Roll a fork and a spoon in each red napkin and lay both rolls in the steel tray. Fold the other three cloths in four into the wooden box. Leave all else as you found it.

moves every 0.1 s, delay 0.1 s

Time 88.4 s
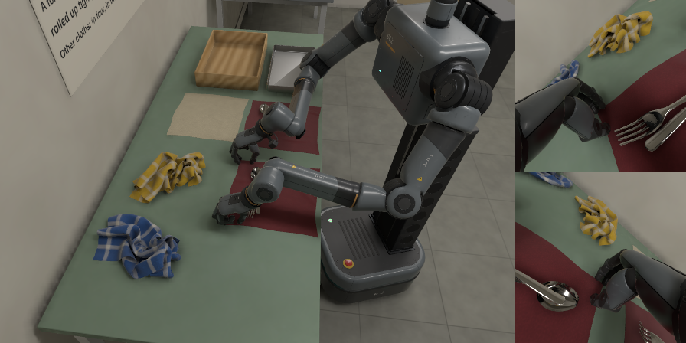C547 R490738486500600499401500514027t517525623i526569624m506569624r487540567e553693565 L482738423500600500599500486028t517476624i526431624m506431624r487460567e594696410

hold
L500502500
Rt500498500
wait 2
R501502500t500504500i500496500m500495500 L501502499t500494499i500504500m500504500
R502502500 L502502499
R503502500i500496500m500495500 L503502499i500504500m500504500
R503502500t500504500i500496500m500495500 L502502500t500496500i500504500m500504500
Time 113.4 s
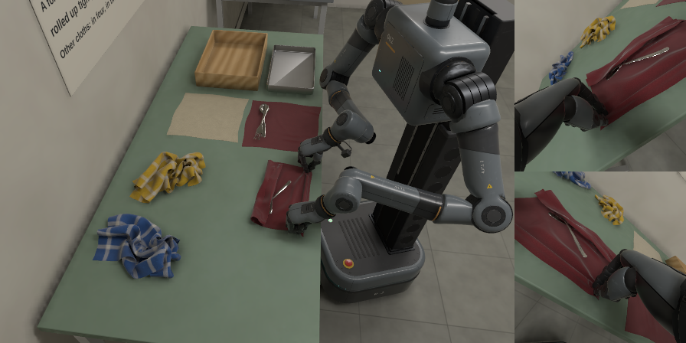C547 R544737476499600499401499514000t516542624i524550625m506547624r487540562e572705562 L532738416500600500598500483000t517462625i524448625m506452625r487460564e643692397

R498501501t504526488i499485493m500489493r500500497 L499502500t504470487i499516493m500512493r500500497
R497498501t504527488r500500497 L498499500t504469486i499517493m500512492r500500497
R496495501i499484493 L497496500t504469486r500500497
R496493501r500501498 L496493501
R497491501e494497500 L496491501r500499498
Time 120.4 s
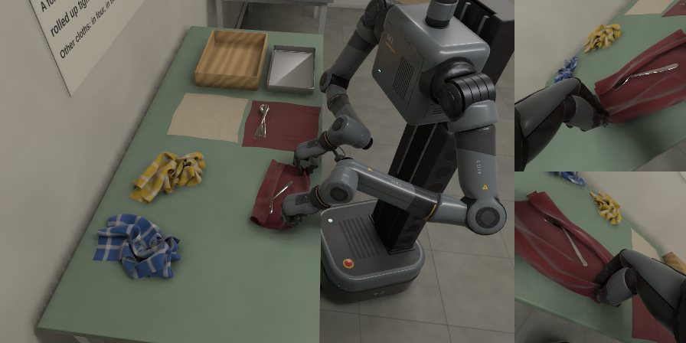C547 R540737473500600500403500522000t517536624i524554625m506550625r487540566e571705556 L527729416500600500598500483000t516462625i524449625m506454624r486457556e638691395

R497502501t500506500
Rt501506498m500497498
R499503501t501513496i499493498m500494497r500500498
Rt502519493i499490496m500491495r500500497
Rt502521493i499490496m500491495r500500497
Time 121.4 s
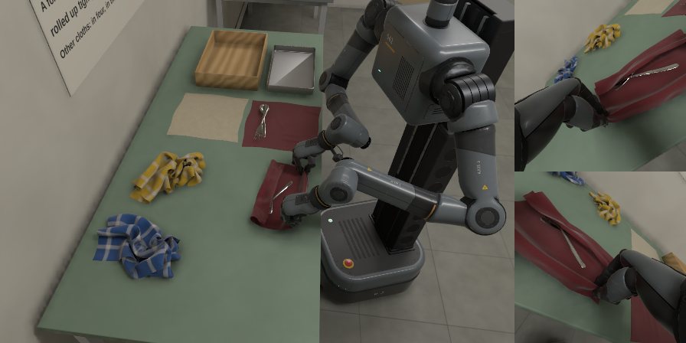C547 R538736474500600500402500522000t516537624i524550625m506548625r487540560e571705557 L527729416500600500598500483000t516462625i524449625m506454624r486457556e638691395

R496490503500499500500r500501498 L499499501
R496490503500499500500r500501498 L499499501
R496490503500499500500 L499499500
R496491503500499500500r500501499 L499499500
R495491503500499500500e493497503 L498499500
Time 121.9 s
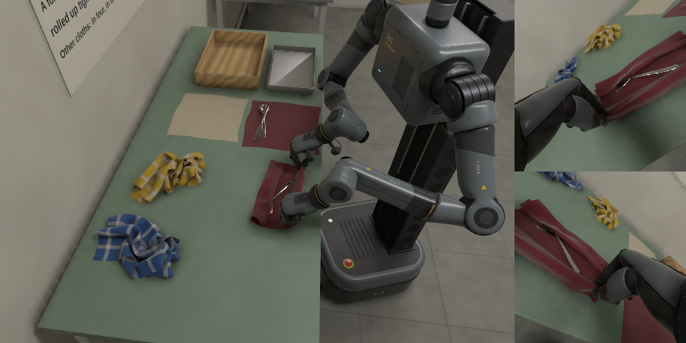C547 R536732475500600500402500520000t516537624i524550625m506548625r487541557e570704558 L527729417500600500598500483000t516462625i524449625m506454624r486457556e637691395

R494491503500499500500r500501499 L497498501
R493491503 L495496501
R493492503 L494494501
R492493503 L493494501
R492493502500499500500 L493494501
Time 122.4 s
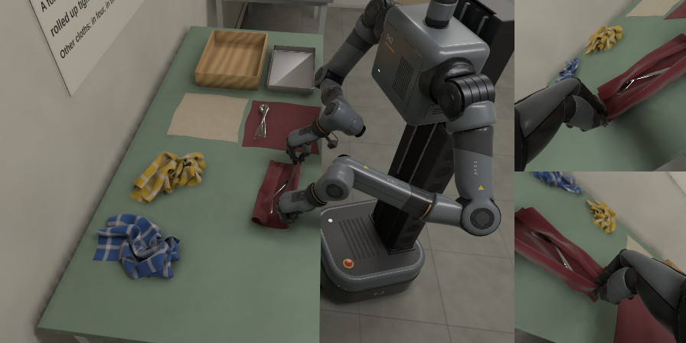C547 R532727477500600500402500519000t516537624i524550625m506548625r486542556e566703559 L524726417500600500598500483000t516462625i524449625m506454624r486457556e634692394

R492493502 L493494501
R492493502 L493494501
R492493502 L492494501
R492493502 L492494501
R492493503 L492494501
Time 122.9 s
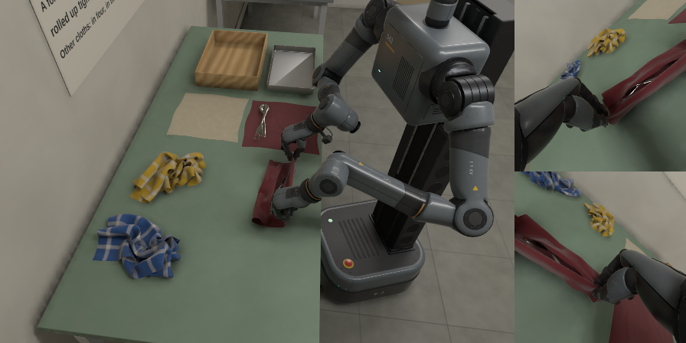C547 R528723477500600500402500518000t516537624i524550625m506548625r486542556e564702559 L520723418500600500598500483000t516462625i524449625m506454624r486457556e629692393

R492493503500499500500 L493494501
R494495502 L494495501
R495496501 L496496500
hold
hold
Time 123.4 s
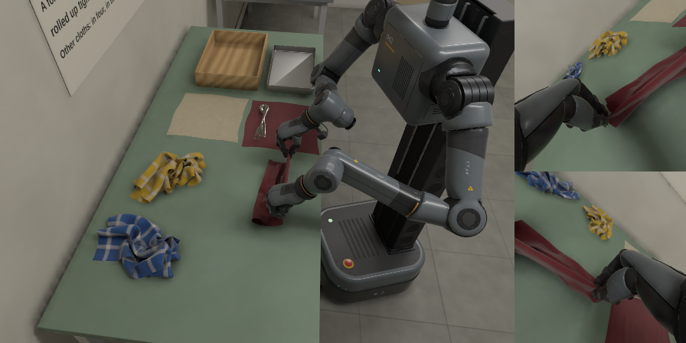C547 R525720478500600500401500517000t516537624i524550625m506548625r486542556e563701559 L517721418500600500598500483000t516462625i524449625m506454624r486457556e626692393

L500500500
hold
R500500501
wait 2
R499498501 L498499500
R496497501 L496497500
R493496502 L494495501
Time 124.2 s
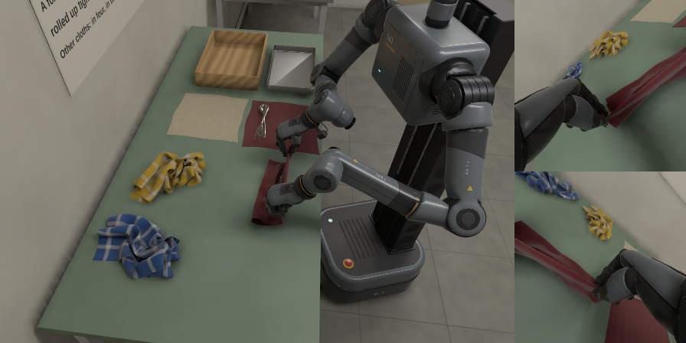C547 R524720478500600500401500517000t516537624i524550625m506548625r486542556e563701559 L516720418500600500598500483000t516462625i524449625m506454624r486457556e625691393

R492495502 L492495501
R492494502 L491495501
R492494503 L491494501
R492494503 L491494501
R492494502e494495502 L491494501
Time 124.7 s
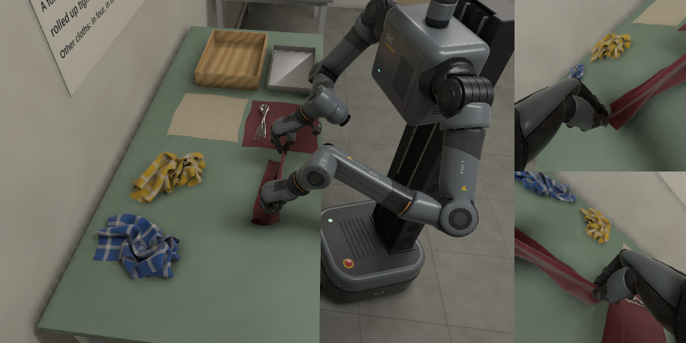C547 R520717479500600500401500517000t516537624i524550625m506548625r486542556e561699559 L511717419500600501598500482000t516462625i524449625m506454624r486457556e619691393

R491494502 L491494501
R491494502 L491494501
R491495503 L492494501
R492495503 L492494501
R494495502 L493495501
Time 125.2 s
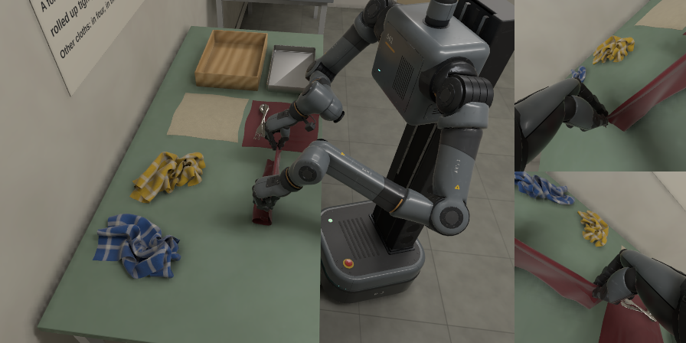C547 R515714480500600500401500517000t516537624i524550625m506548625r486542556e558697559 L507714420500600500598500482000t516462625i524449625m506454624r486457556e614690393

R495496502 L495497500
L498499499
hold
L500499499
hold
hold
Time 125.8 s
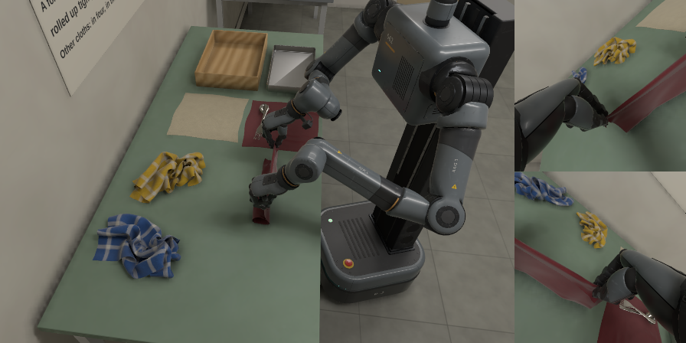C547 R513713480500600500401500517000t516537624i524550625m506548625r486542556e557697559 L505713420500600501598500482000t516462625i524449625m506454624r486457556e612690393

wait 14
R498500501 L498500500
R495501502500500499500 L495501500499499499500
R492502502500500497500 L492502501499499497500
R490503503499500496500 L490503501499500496500
R489503503499500496500 L489502501499501497500
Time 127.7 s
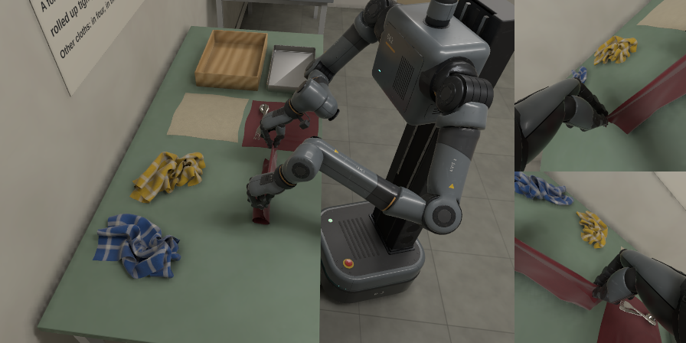C547 R511713481503600500402503517000t516537624i524550625m506548625r486542556e557697559 L503714420503600500599497483000t516462625i524449625m506454624r486457556e608689394

R489503503499500496500 L490502501499500497500
R490502503499500497500 L490502501499500497500
R490502503499500497500 L489503501499500497500
R490504503500500496500 L490504501499500496500
R490505502500500496500i499485493 L491505501499500496500
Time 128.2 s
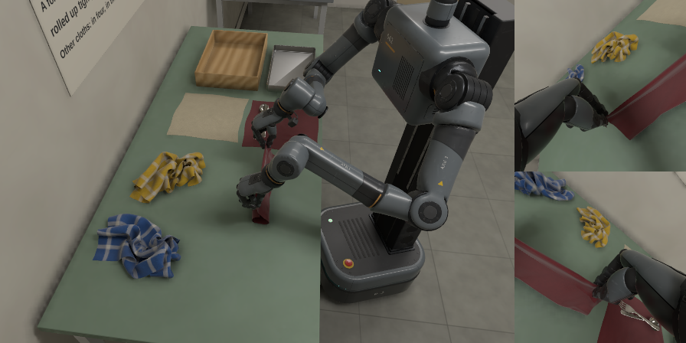C547 R505715482509600498402509517000t516537624i524550625m506548625r486542556e556696558 L497716421509600498598490483000t516462625i524449625m506454624r486457556e599688396

R491506502499500496500 L491506501499500496500
R492507502499500496500 L491506501499500496500
R492507502499500496500 L491507501499500496500
R491507502499500497500 L491507500499500497500
R491507503499500497500 L491507501499500497500
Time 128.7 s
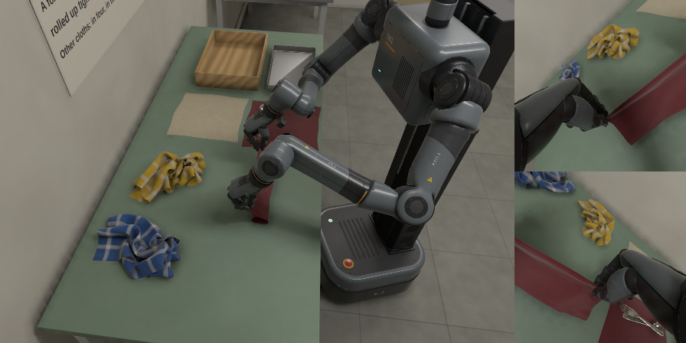C547 R501718483517599497403517517000t517538624i524551625m506548625r486542556e555695557 L493719422517598497597483483000t516462625i524449625m506454624r486457556e592686398

R492507502499500496500 L492507501499500496500
R492507502499500496500 L493507501499500496500
R493508502499500495500 L493508501499500496500
R494510502500500495500 L494510500499500495500
R495510502499500495500 L495510500499500495500
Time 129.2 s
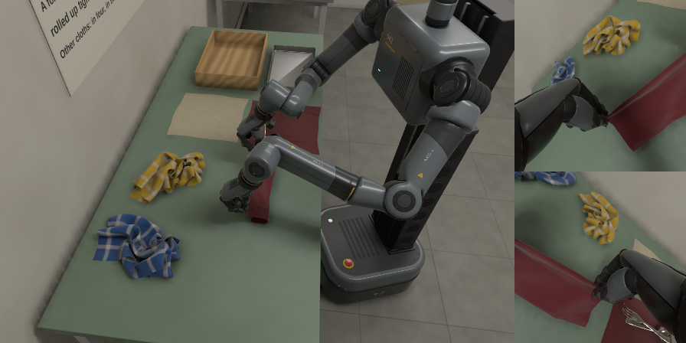C547 R497722483524597495405525517000t517538624i524551625m506548625r486542556e554694556 L489723423524597496595475483000t516462625i524449625m506454624r486457556e585684401

R495510502499500495500e497498501 L495510500499500495500
R496510502499500495500 L495510500499500495500
R496510501499500496500 L496511500499500496500
R497511501499500496500 L498511500499500496500
R499511501499500496500 L499511499499500496500
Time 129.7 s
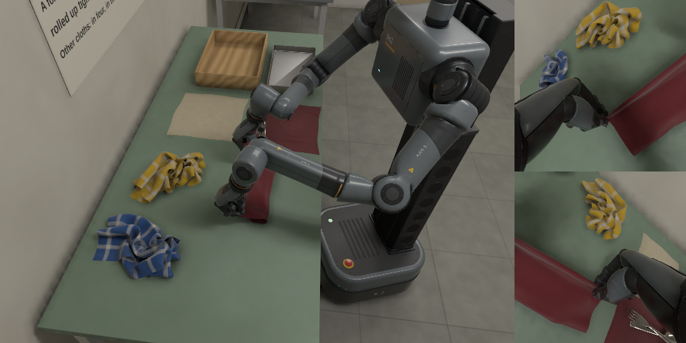C547 R495727484532595494407533516000t517538624i524551625m506548625r486542556e553694556 L487728423532594495593467484000t516462625i524449625m506454624r486457556e581683404

R500511501499500496500 L500510499499500496500
R501511500499500496500 L501511499499500496500
R501511500500500496500 L501511499499500496500
R501509500500500497500 L501509499499500497500
R500506500499500497500 L500507499499500498500
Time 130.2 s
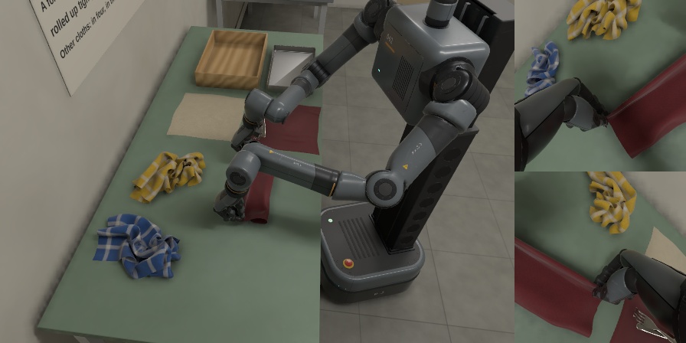C547 R495733484539592493410540516000t517538624i524551625m506548626r486542556e553694554 L487733423540592494590460484000t516462625i524449625m506454624r486457556e577682407

R500503501
hold
L501500499
hold
hold
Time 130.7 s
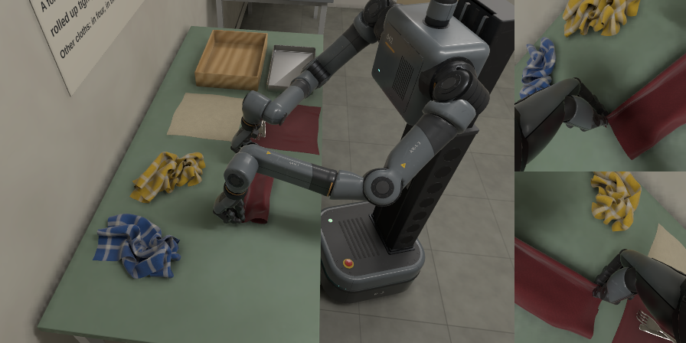C547 R495734483541591492411542516000t517538624i524551625m506548626r486542556e553694554 L487735423541591493590458485000t516462625i524449625m506454624r486457556e577682408

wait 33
Rt503527488i499486494m500488492 Lt504471487i499515494m500510494r500500501
Rt502516493i500495497m500497495r500499503 Lt502483493i500506497m500501497r500501504
Rt501500498i501507499m500510499r500499505 Lt501500498i501493500m500488500r500502508
Rt500491500i501512500m500515500r500497507 Lt500508499i501487500m500484501r500500507
Rt500489501i501513500m500514500r500498507 Lt500511500i501487499m500484502r500501505
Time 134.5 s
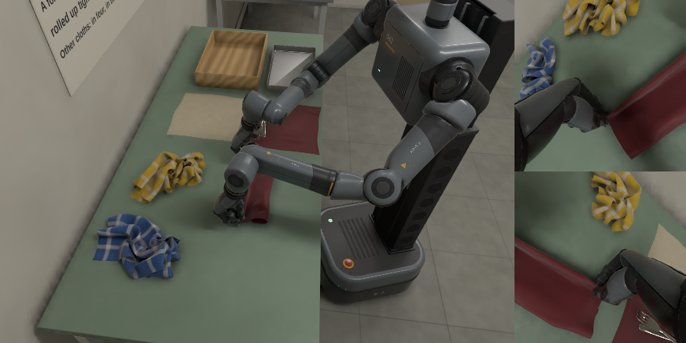C547 R495734484541591492411542516000t517539623i524555624m506554624r487541560e553694554 L487735423541591493590458485000t517461623i524446626m506447623r487459562e577682408

Ri501508500m500507500r500500505 Li501491499m500491501r500501503
Rt500497500i500502500r500501503 Lt500503500i500497500m500497500r500501502
Lm500501500
Li500501500
hold
hold
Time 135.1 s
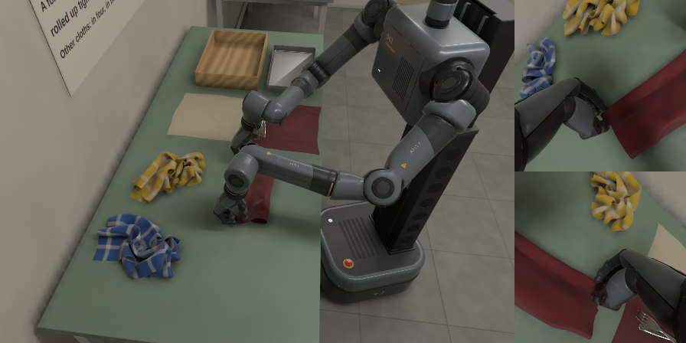C547 R495734484541591492411542516018t517530623i525564625m506565624r487540567e553694554 L487735423541591493590458485018t517471624i525436625m506436625r487460566e577682408

R499499502500500501500 L498499499
R498498504 L497498497500500501500
R496497507501500502500 L495496495501500502500
R495496508501500503500 L494495493501500503500
R497494506501500504500 L495493492501500504500
R500491502501500505500 L498491491501500505500
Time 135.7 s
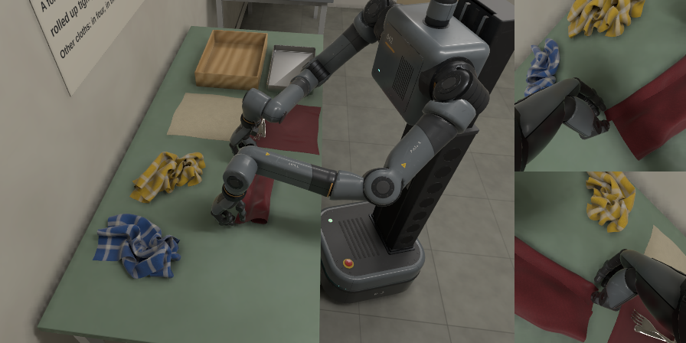C547 R493733487538592493409539516018t517530623i525564625m506565624r487540567e553694557 L484733420538592494591461484018t517471624i525436625m506436625r487460566e577681407

R504487497501500507500 L503487491501500507500
R507484492501500509500 L508483491501500509500
R509483489502500510500 L510480490502500510500
R510482488502500510500 L511479490502500511500
R510482488502500510500 L511479490502500510500
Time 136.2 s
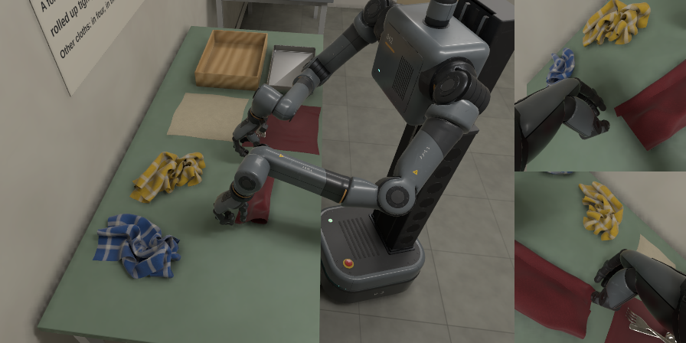C547 R495725484523597495404524517018t517530623i525564625m506565624r487540567e554695557 L487725415523597496596476483018t517471624i525436625m506436625r487460566e588684399

R509483488502500510500 L511481491502500509500
R508486490502500508500 L509485493501500508500
R506490493501500506500 L506489495501500506500
R503495497 L503494498
hold
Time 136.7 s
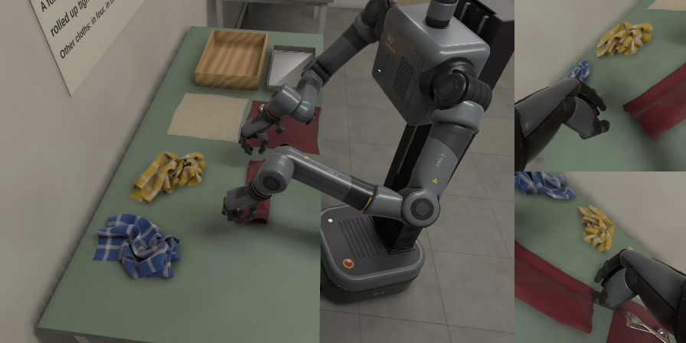C547 R499718479508600498402508517018t517530623i525564625m506565624r487540567e554695555 L491717411508600499598492483018t517471624i525436625m506436625r487460566e597685395

R499500500
hold
hold
Rt500495501i501506502m500502501r500500501
Rt499483503i502519503m500513503r500499513
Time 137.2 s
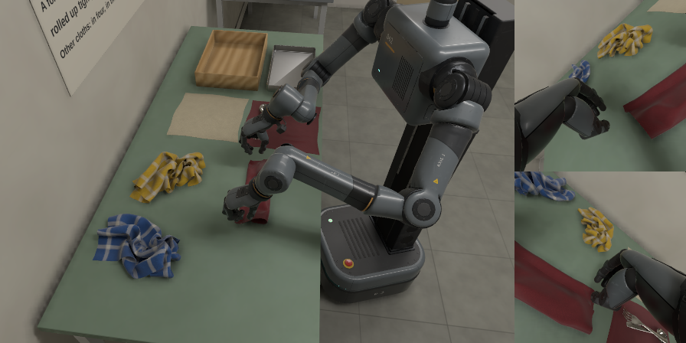C547 R499718479508600498402509517018t517530623i525564625m506565624r487540567e554695555 L491717412509600499598491483018t517471624i525436625m506436625r487460566e597685395

Rt500470501i503533500m500528502r500508537
Rt500467498i503532497m500532500r497544551
Rt501474496i502521496m500523499r495561538
Ri501510497m500516497r496549514
Rt500494498m500509498r498523500
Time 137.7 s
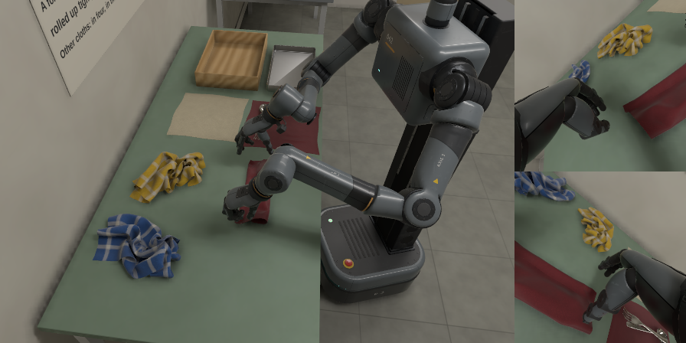C547 R499718479508600498402509517091t517493624i529603625m506598626r485578622e554695555 L491717412509600499598491483018t517471624i525436625m506436625r487460566e597685395

Rr499512498
hold
R501500499t500510502i499492502m500496500r500498499 L500500499
R502500496500500501500t500515502i499486502m500490500r501489500e497498499 L502499496500500501500
R503501492t500517501i499485501m500488500r501488500 L504499493
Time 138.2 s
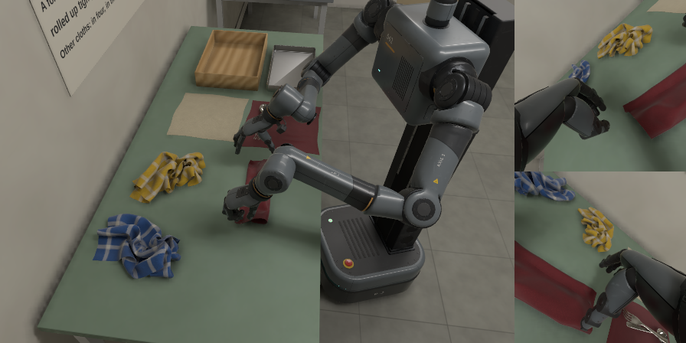C547 R499718478508600498402509517096t517489622i529604624m506606624r482604621e554695555 L491717412509600499598491483018t517471624i525436625m506436625r487460566e597685395

R504502487501499502500t500512500i499489500m500488500r501488500 L506499490500500501500
R506503483t500510500i499490500m500488500r501488500 L507499488500500502500
R507503482500500502500i500496500m500488500r501490500 L508499486501500502500
R507503482500500502500i500496500m500495500r500495500 L508499486501500502500
R506503483500499502500t499500500i500501500r500498500 L508499487500500502500
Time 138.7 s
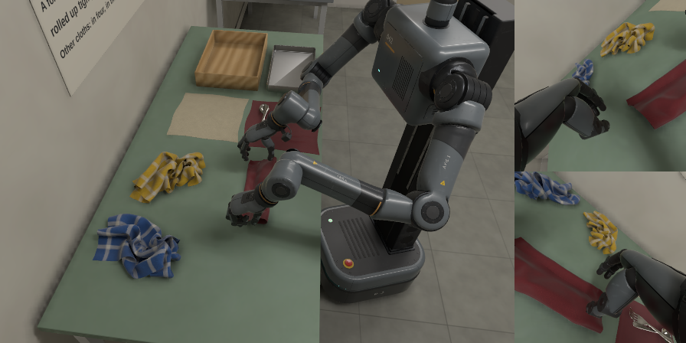C547 R501719471505600499402506517059t517510624i527585625m506586624r484584621e553694550 L494716406506600499598494483018t517471624i525436625m506436625r487460566e602685392

R506503482500499502500t500507500i500497500m500499500 L508499487500500502500
R506504483500500503500t500501500m500497500e493493491 L508499486500500502500
R506504483500500503500t501507500i500496500e490490493 L509499486500500502500
R505505485t500497500i500499500e494493492 L510499488501501502500
R506506487500499501500 L511499488501500502500
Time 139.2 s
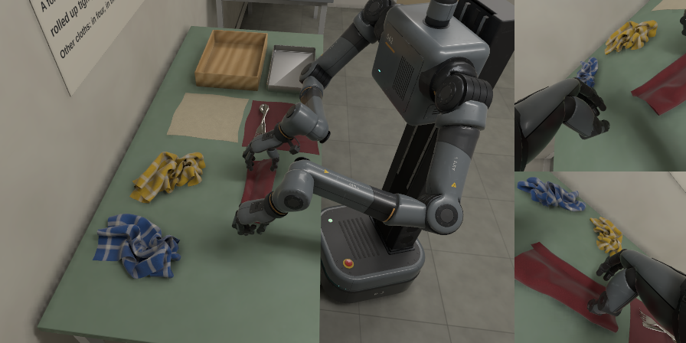C547 R505721461501600499401501516049t517516624i527581625m506582624r484583621e551691543 L499716398501600500599499483018t517471624i525436625m506436625r487460566e610685389

R505507489 L512499488500500501500
R504508490 L514500489
R504509491 L515500489
R503509493 L515500491
R502508495 L512500493
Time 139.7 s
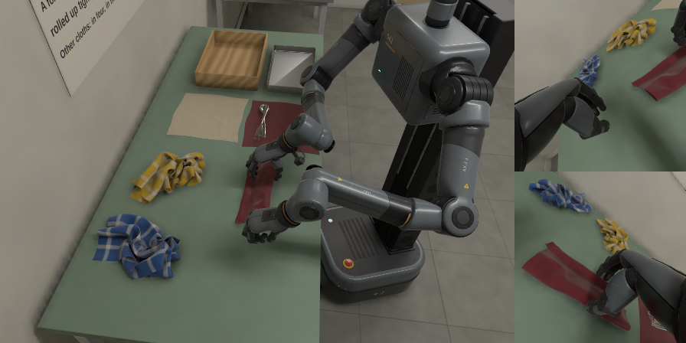C547 R507725456500600500401500515053t517512624i527581625m506582624r484583621e552691540 L505716392500600500599500483018t517471624i525436625m506436625r487460566e616684388

R502506497 L509500495
hold
hold
L500500500
hold
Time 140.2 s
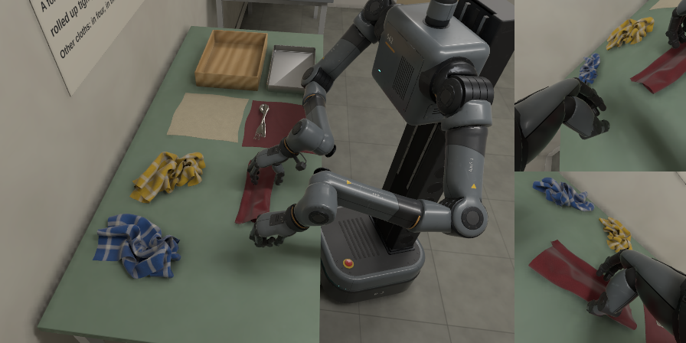C547 R508728454500600499401500515053t517512624i527581625m506582624r484583621e552692538 L509715390500600500599500483018t517471624i525436625m506436625r487460566e620684387

R500500500
R500502500
R500505500
R500508499
R500510499
R500510499
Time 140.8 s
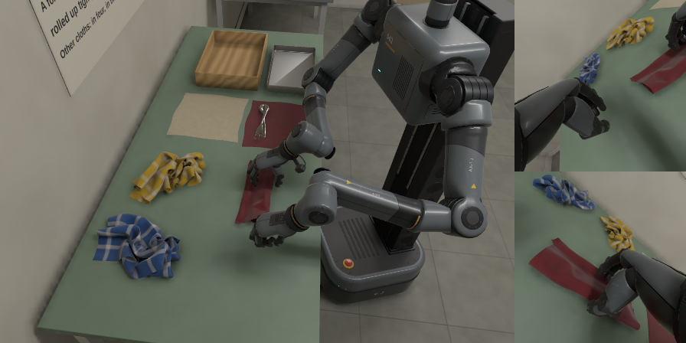C547 R508731454500600500401500515053t517512624i527581625m506582624r484583621e553692538 L509715390500600500599500483018t517471624i525436625m506436625r487460566e620684387

R500510499
R500511499
R500510499
R500508499
R500506499
